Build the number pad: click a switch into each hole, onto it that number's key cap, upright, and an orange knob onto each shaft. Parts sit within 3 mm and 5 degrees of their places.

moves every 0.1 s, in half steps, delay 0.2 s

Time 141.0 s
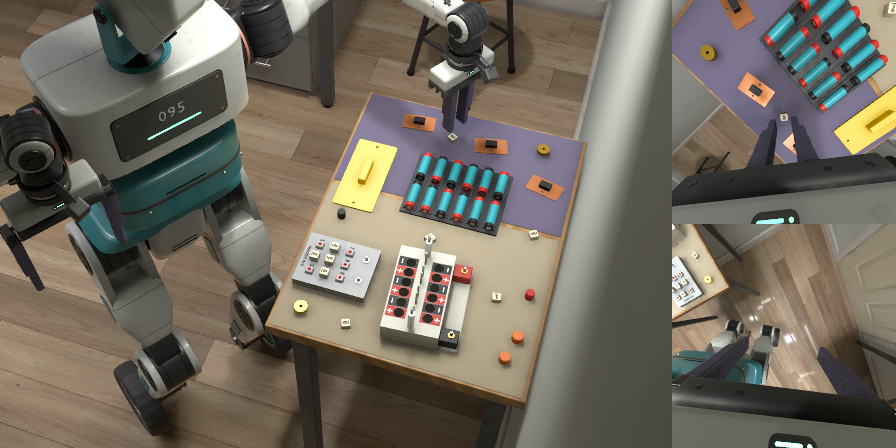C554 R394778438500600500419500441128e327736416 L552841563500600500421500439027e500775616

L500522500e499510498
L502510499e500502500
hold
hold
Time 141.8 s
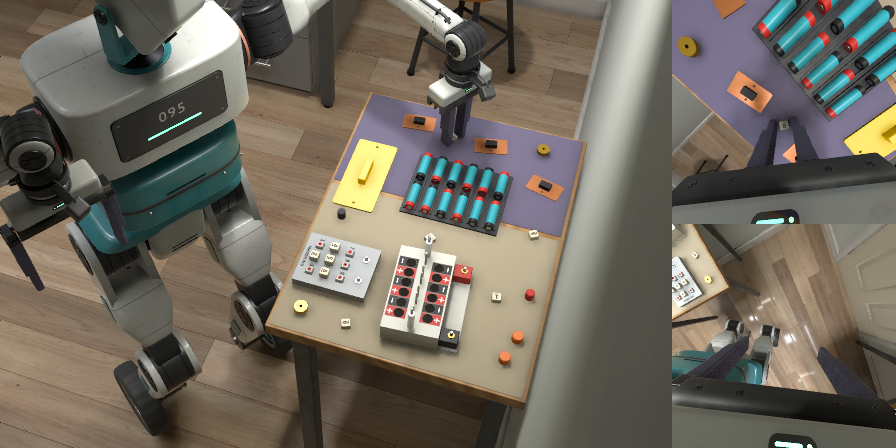C554 R394778438500600500419500441128e327736416 L552848563500600500421500439027e500776616

hold
hold
hold
hold
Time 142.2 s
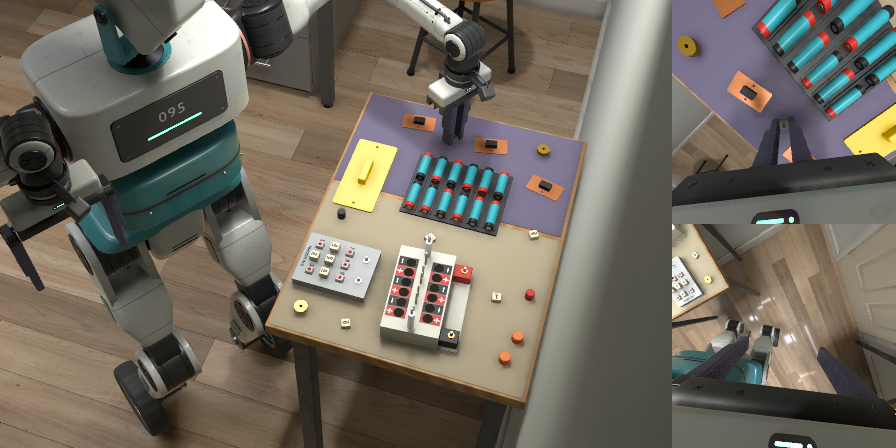C554 R394778438500600500419500441128e327736416 L552848563500600500421500439017e500776616

hold
L500478500
L498456497500504500500
L486448481500524500500e503500498
L472450461500546500500e512498493
L458458442500560500500e522490487
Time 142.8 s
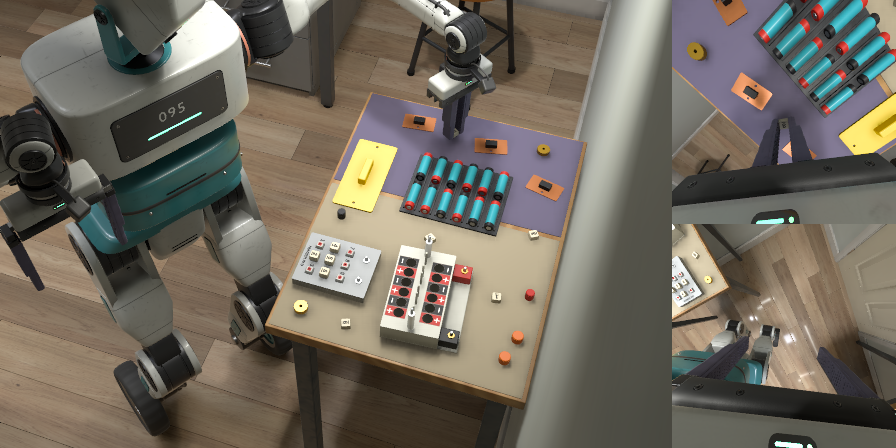C554 R394778438500600500419500441128e327736416 L551840561500600500416500446017e500775616

L449466428501568502500e534486479
L445474421501570502500e541480475
L442480420500568500500e544478469
L442484420498568501500e547474465
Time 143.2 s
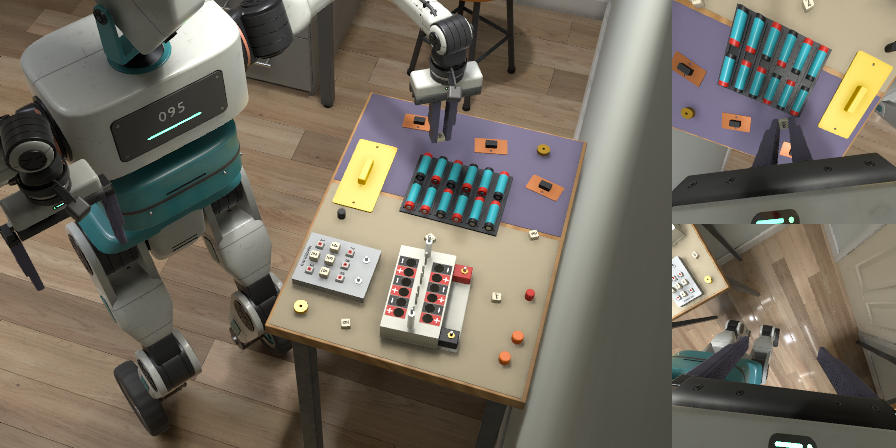C554 R394778438500600500419500441128e327736416 L540832546500600501400501492017e507772612

L442486420499568503500e554470453
L441490419499568503500e557466444
L443490418498570501500
L441492419498570501500
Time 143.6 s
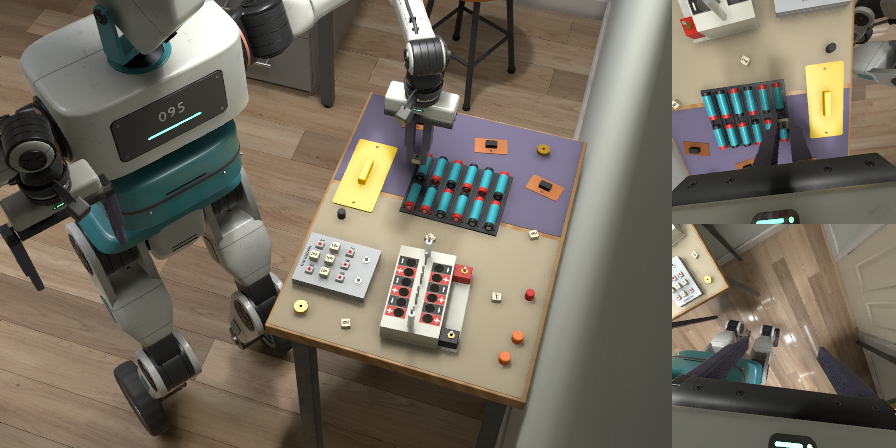C554 R394778438500600500419500441128e327736416 L527829528500600501410500544017e519765602

L441494419498568501500
L443496418498568501500
L443496418498568501500e540454401
L441498419498568501500e531452393
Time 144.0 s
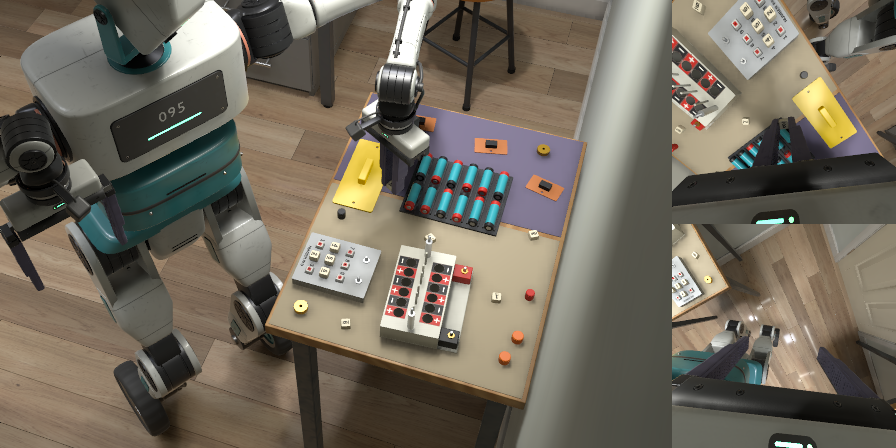C554 R394778438500600500419500441128e327736416 L515828510501600501445500584017e531756583

L441500419498568501500
L443504418498568501500
L445506421499568503500
L454508432498558501500
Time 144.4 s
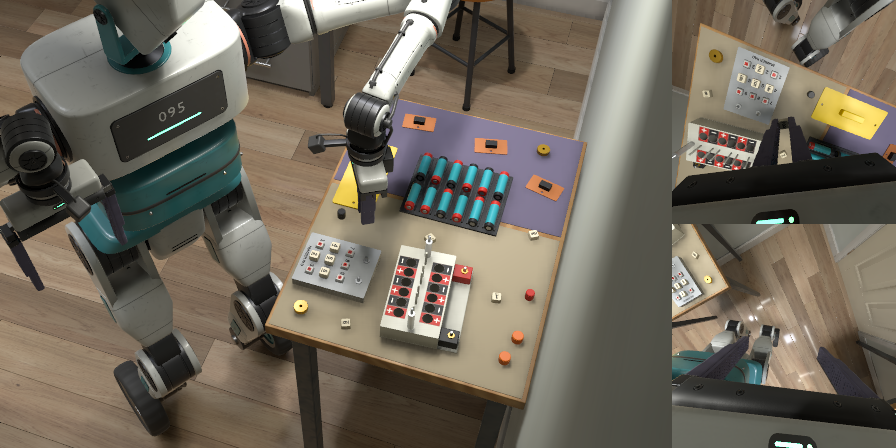C554 R394778438500600500419500441128e327736416 L502828492501600501495499600017e536747557

L463508447498544501500e494490431
L478508467498528501500
L490506483498514501500
L496502493
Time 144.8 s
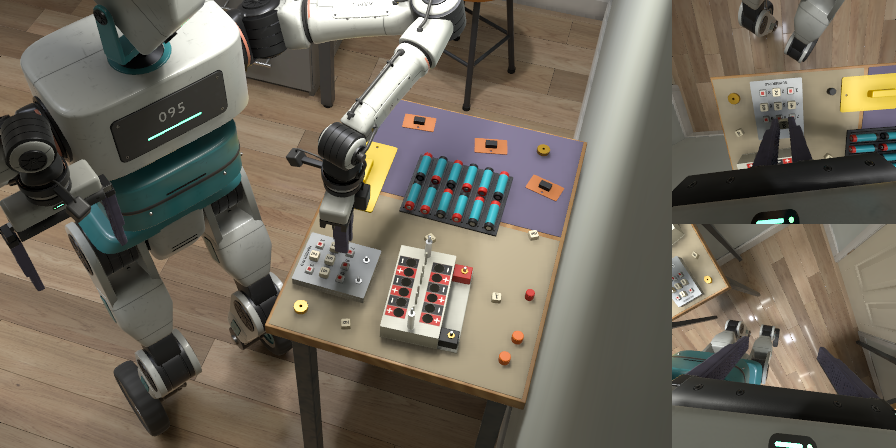C554 R394778438500600500419500441128e327736416 L493830480500600501530499595017e535745540

hold
hold
hold
L508522498
L516542495
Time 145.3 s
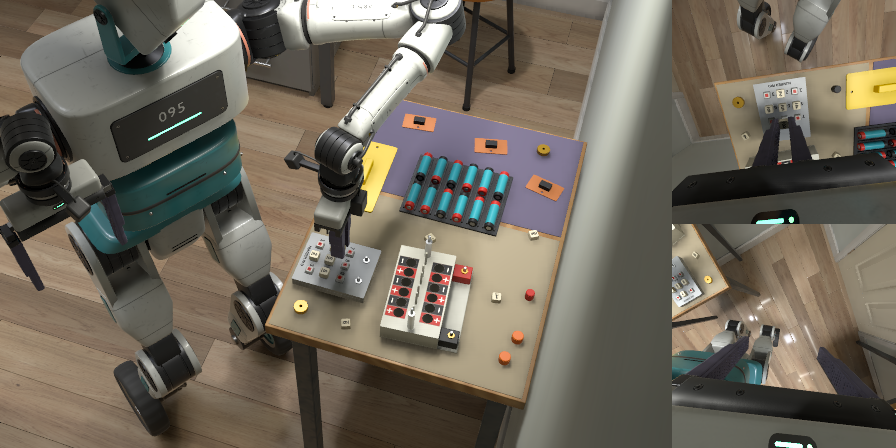C554 R394778438500600500419500441128e327736416 L493830479500600500532500595017e535745539

L512542497
L504532500
L500522500
L499516498
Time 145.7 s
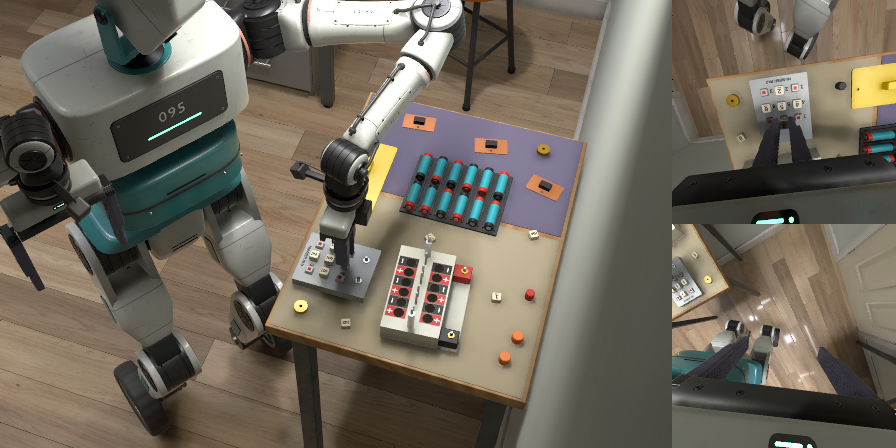C554 R394778438500600500419500441128e327736416 L495837479500600501532500595017e536750538

L500518500
L500520500
L500520500
L500528500
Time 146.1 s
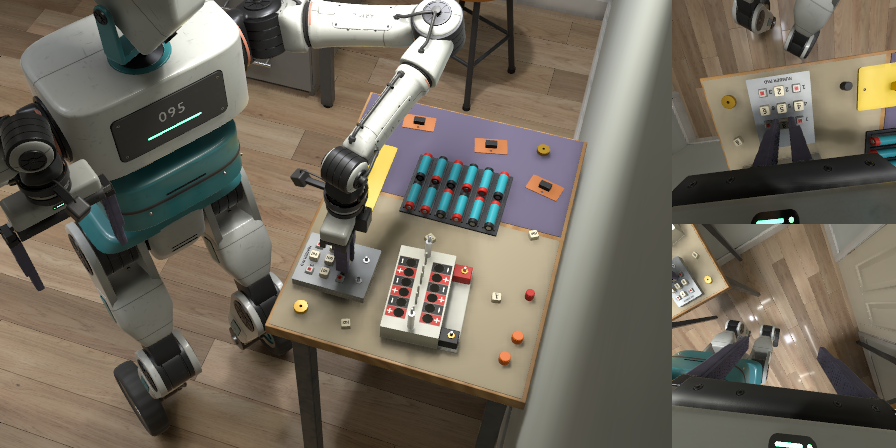C554 R394778438500600500419500441128e327736416 L495841479500600500532500595017e536751537

L500530500
hold
hold
hold
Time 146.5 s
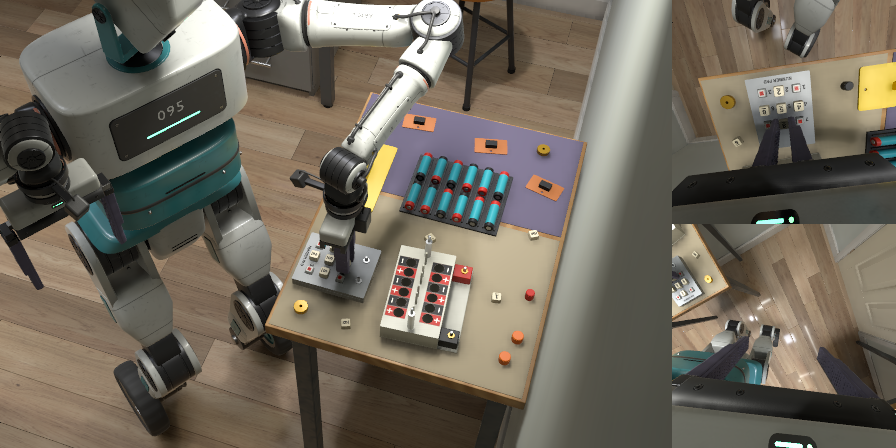C554 R394778438500600500419500441128e327736416 L495841479500600500532500595017e536751537

L500518500
L500508500
L500502500e499496498
L500498500e499494498
Le499496498
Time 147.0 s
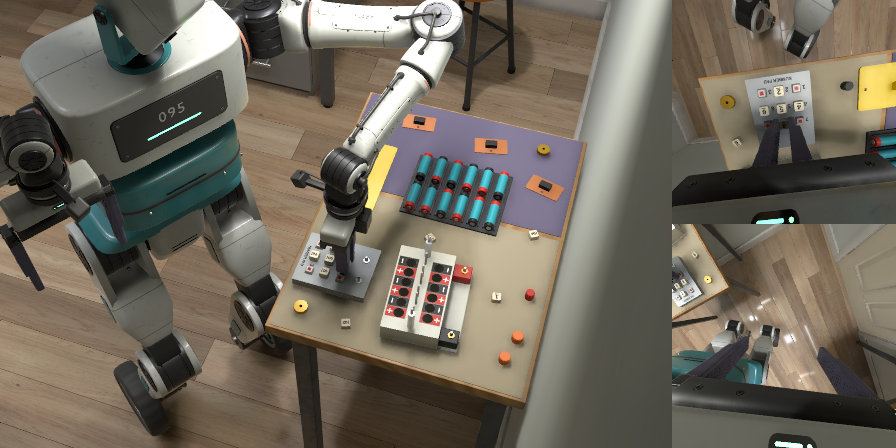C554 R394778438500600500419500441128e327736416 L495841479500600500532500595017e536751537

hold
hold
L500498500500500500510
L500498500500500500503
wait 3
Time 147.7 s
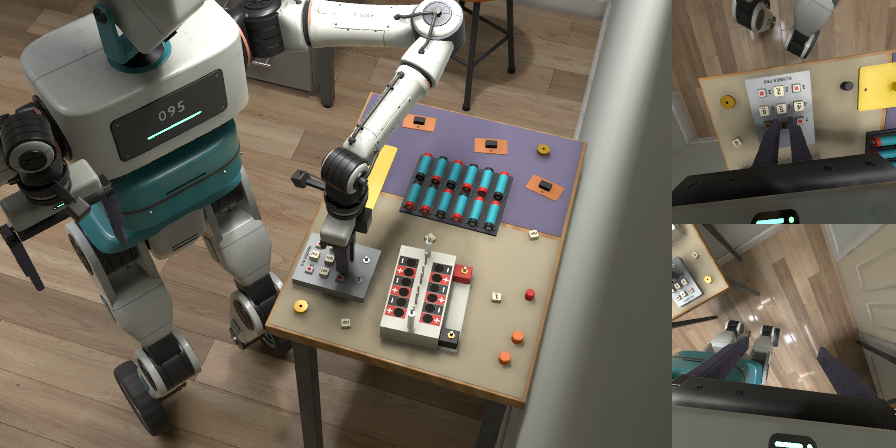C554 R394778438500600500419500441128e327736415 L495841479500600500532500595017e536751537

hold
L500500500
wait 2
L500480500
L503456498500498500500
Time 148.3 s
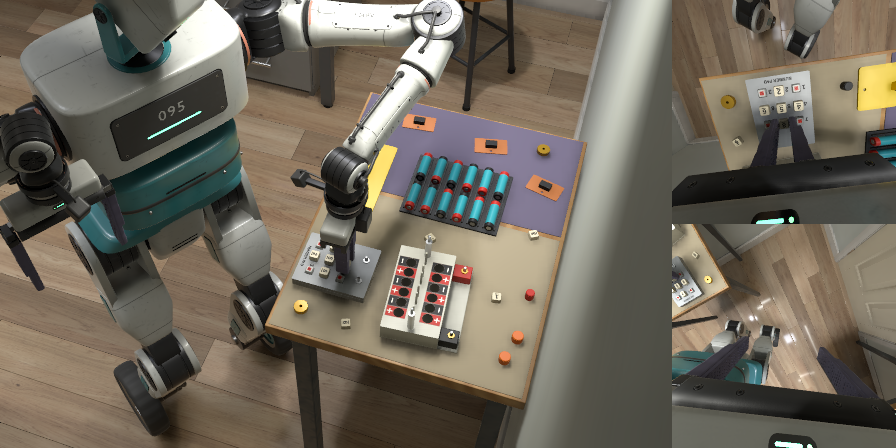C554 R394778438500600500419500441128e327736415 L495841479500600500532500595020e536751537

L519440496499480498500
L535434493500460500507
L558434488500448500500
L578440483500442500500e497478525
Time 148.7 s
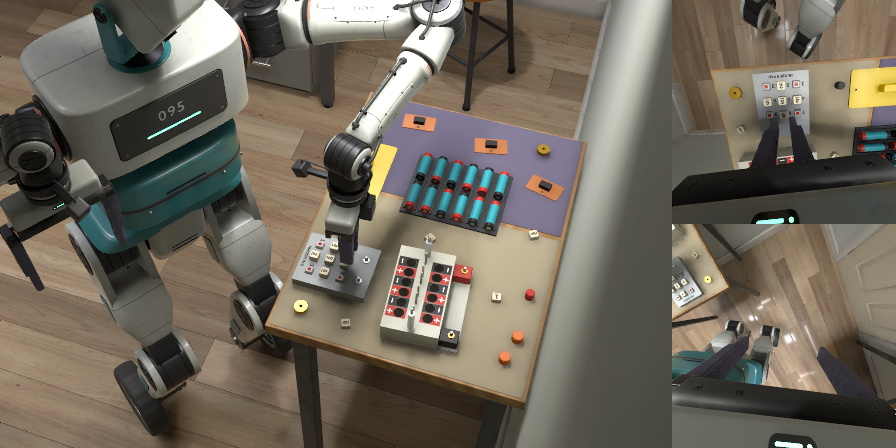C554 R394778438500600500419500441128e327736415 L499829478500600500517500599020e536746542

L591450480500440500500e496480521
L596460477500440500500e497488511
L599472478500440500500e498494501
L601482478502440499500
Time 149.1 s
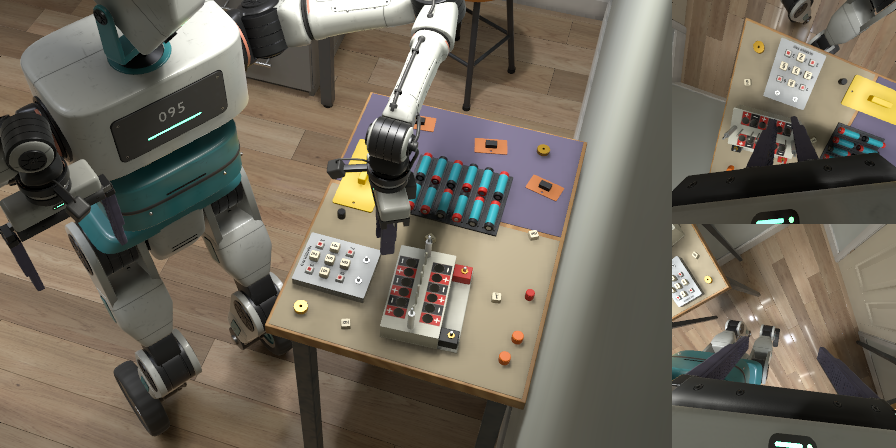C554 R394778438500600500419500441128e327736416 L518817473500600500472500596027e535742547

L603492477501442497500
L602504476499442498500
L600522477499440498500
L597538479501440497500e498514462
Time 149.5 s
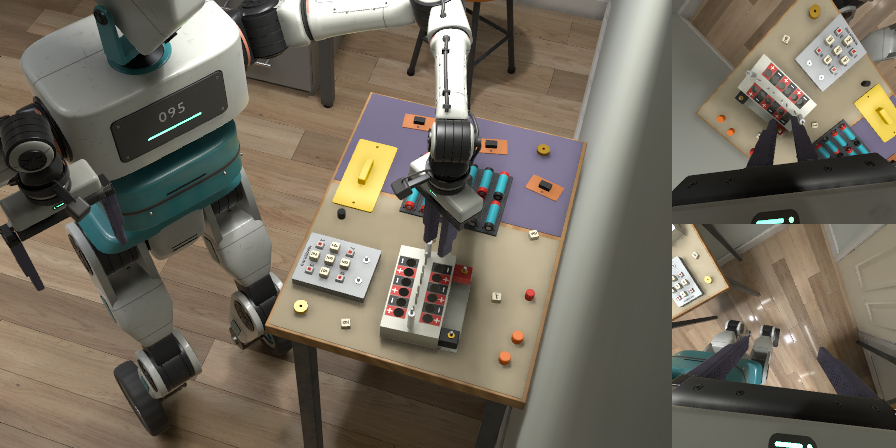C554 R394778438500600500419500441128e327736416 L541815469499600500432499574027e535743543

L585558482501440497500e497520457
L571572483499442498500
L551572488499452498500
L533562492501462497500
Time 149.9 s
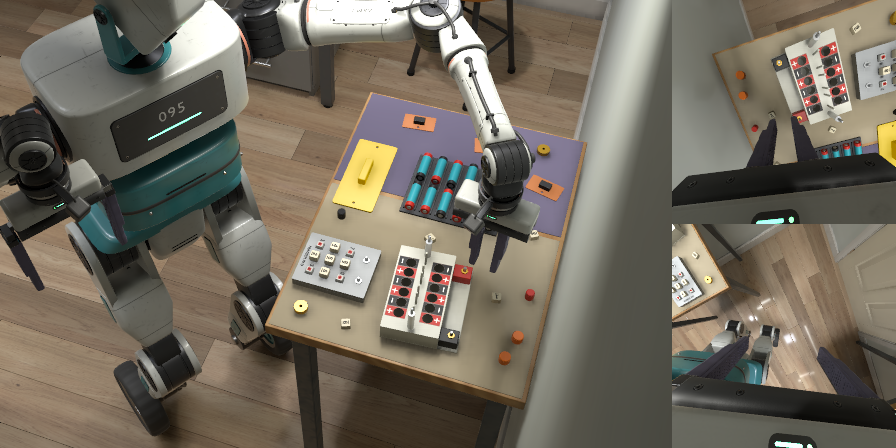C554 R394778438500600500419500441128e327736416 L559826465499600500407499536027e535748534

L516542495501476497500
L507524496499488498500
hold
L500504500
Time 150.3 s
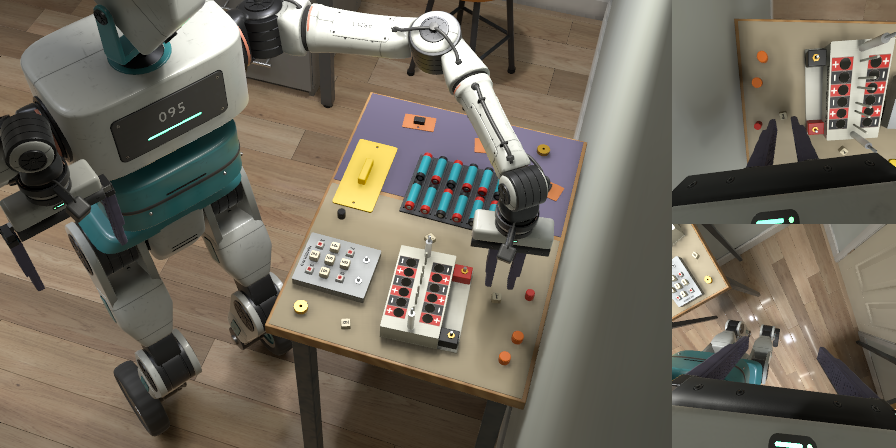C554 R394778438500600500419500441128e327736416 L564836463500600500401499516027e534753530

L500500500499500498500
L500500500
hold
L500506500
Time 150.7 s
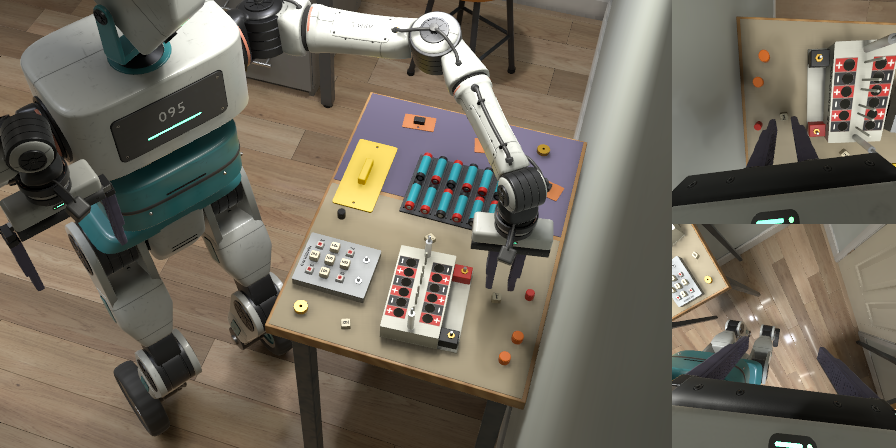C554 R394778438500600500419500441128e327736416 L564836463500600500401500515027e534753531

L500528500500498500500
L500552500
L500552500
L499538498e498512492
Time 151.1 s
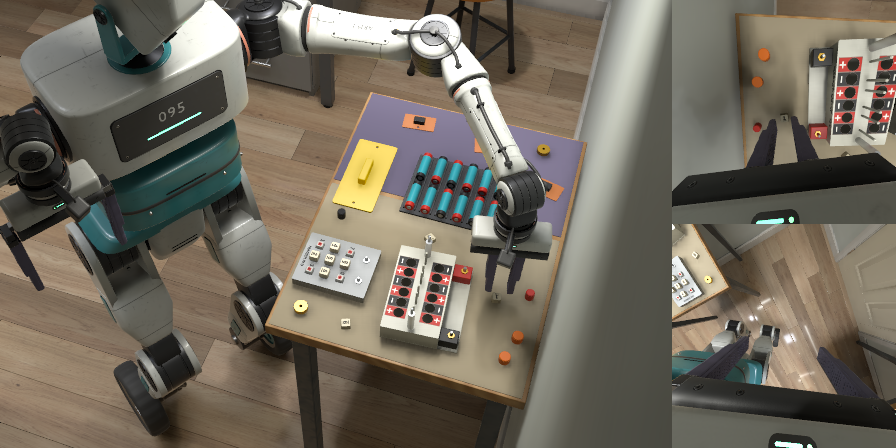C554 R394778438500600500419500441128e327736416 L564842464500600500401500514027e534756530

L500520500500500500500
L500508500
hold
hold
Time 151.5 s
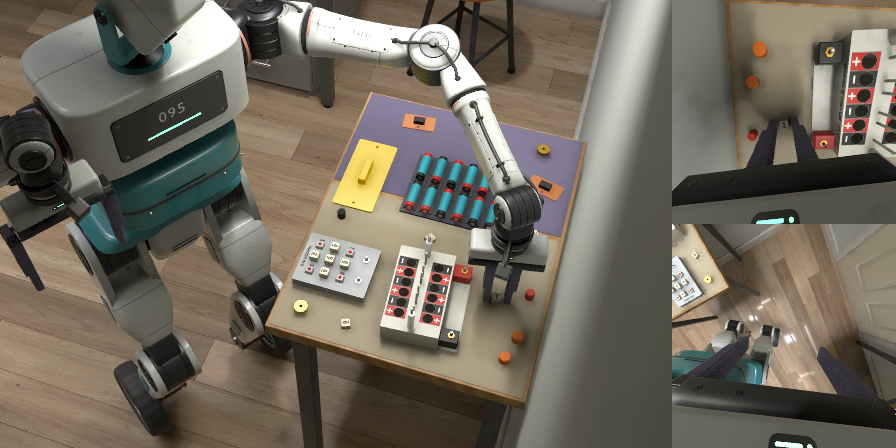C554 R394778438500600500419500441128e327736416 L564848463500600500401500514027e534758529

L500500500500500500473
hold
hold
hold
hold
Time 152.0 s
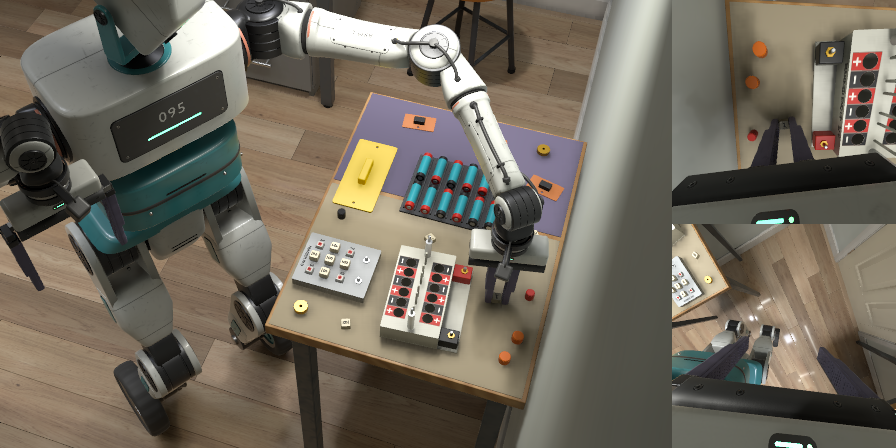C554 R394778438500600500419500441128e327736416 L564848463500600500401500514017e534758529

hold
L500480500
L498456501500498500500
L495434503500486500500
L487422506500472500500
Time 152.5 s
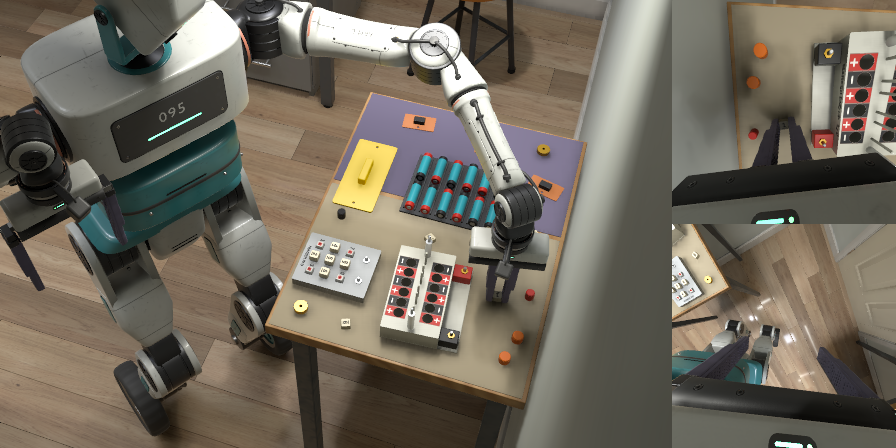C554 R394778438500600500419500441128e327736416 L564843463500600500401500514017e534756530

L468416510501462502500e500450528
L449418517501460502500e501450537
L432430523501458502500e500456547
L419446528501458502500e500466547
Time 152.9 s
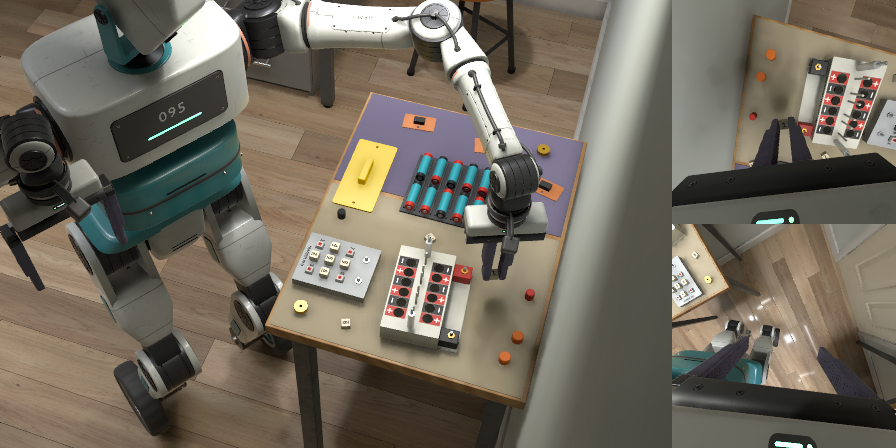C554 R394778438500600500419500441128e327736415 L557825466500600500401500488017e535746537

L409462532501458502500e499474545
L403476533501458502500e499480540
L401488534501458502500e498484532
L400498535501458502500e498488527
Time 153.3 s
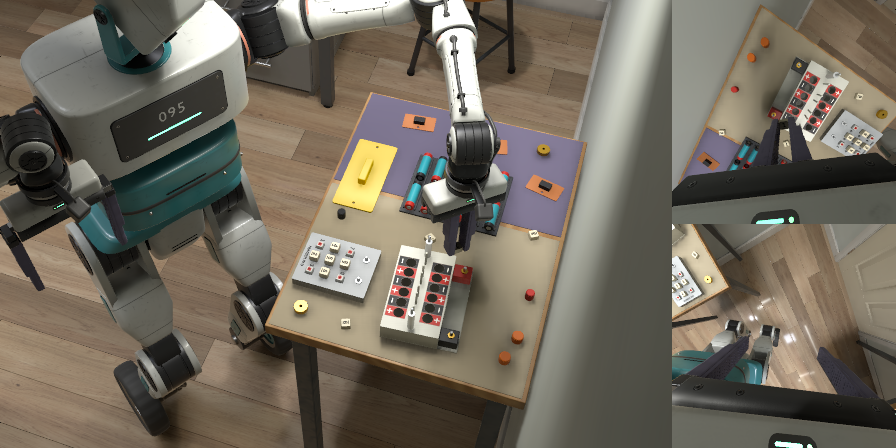C554 R394778438500600500419500441128e327736416 L538816472501600499410501457017e535740547

L399506533500458504500e498492520
L399512533500458504500e497492511
L400520532501458502500
L403526533501458502500
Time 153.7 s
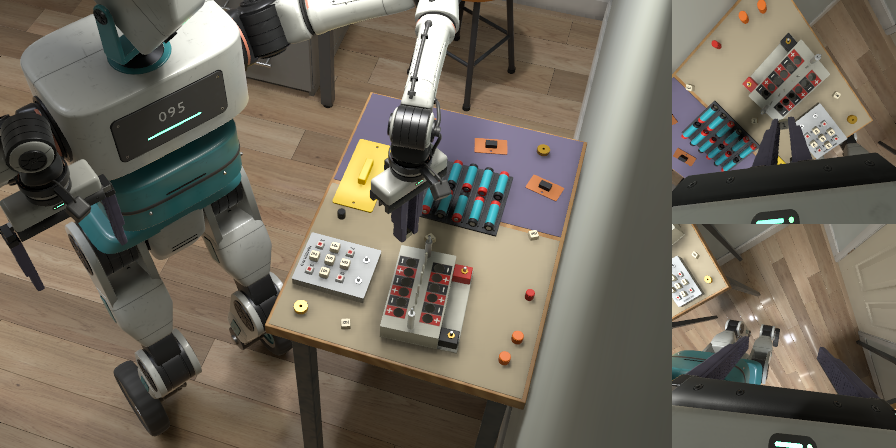C554 R394778438500600500419500441128e327736416 L516817479501600500428500431017e534737552

L405534532499458503500
L411540531499458503500
L426540524501464502500
L445536517501472502500e496496467
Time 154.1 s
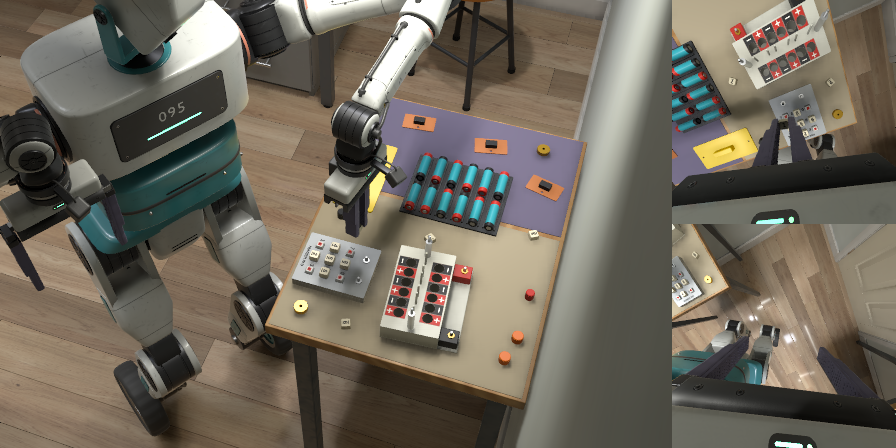C554 R394778438500600500419500441128e327736416 L495824486501600500453500412017e534737548

L467526511501482502500
L484514505499490503500
L494506501
L500502500500498500500
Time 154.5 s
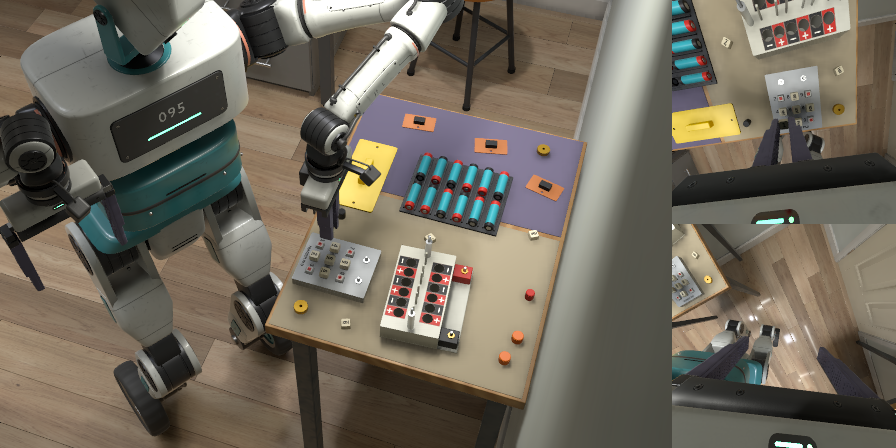C554 R394778438500600500419500441128e327736416 L487829489500600500467500406017e533737543

hold
L500500500
L498504501
L487520506
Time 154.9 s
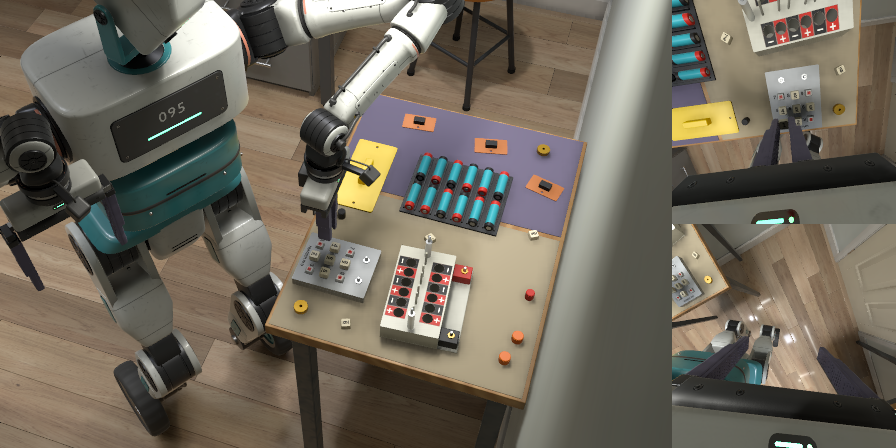C554 R394778438500600500419500441128e327736416 L487830489500600500468500405017e533737543

L476538510
L481540507
L492532502
L500524500
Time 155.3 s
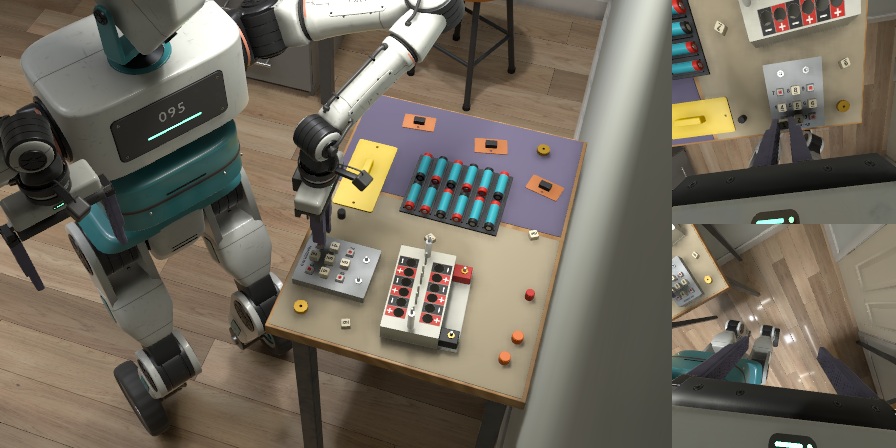C554 R394778438500600500419500441128e327736416 L483836491500600500468500405017e533739538

L500518500
L500516500
L500518500
L500520500
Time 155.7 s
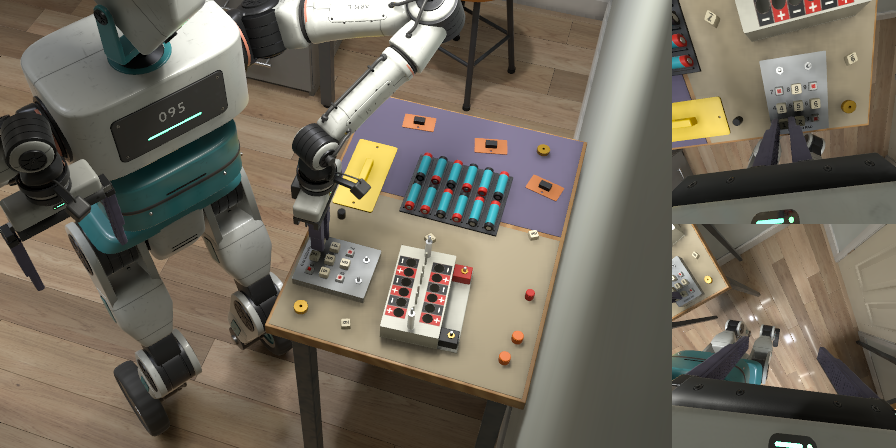C554 R394778438500600500419500441128e327736416 L483841491500600500468500405017e534742537

L500528500
L500530500
hold
hold
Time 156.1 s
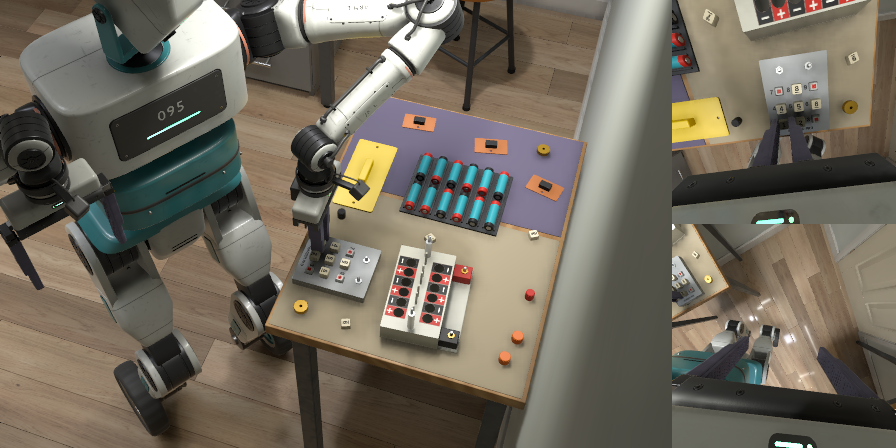C554 R394778438500600500419500441128e327736416 L483843491500600500468500405018e534743536

hold
L500512500e499498494
L500508500
L500502500
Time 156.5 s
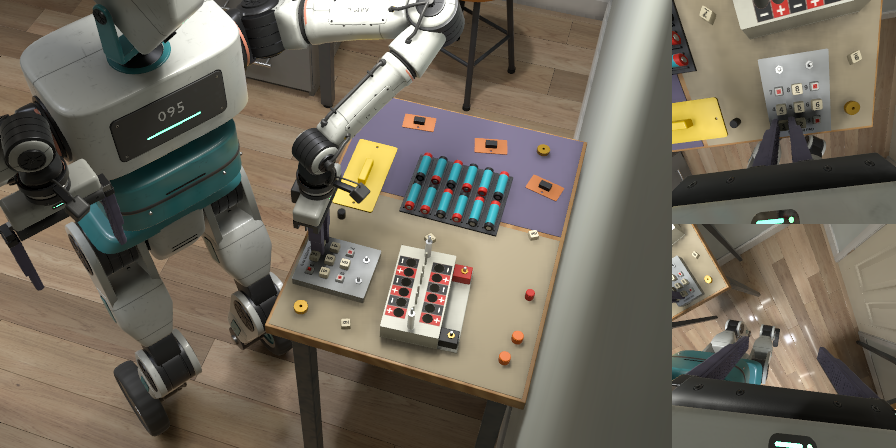C554 R394778438500600500419500441128e327736416 L483843491500600500468500405017e534743535

L500498500
hold
hold
L500498500500500500510
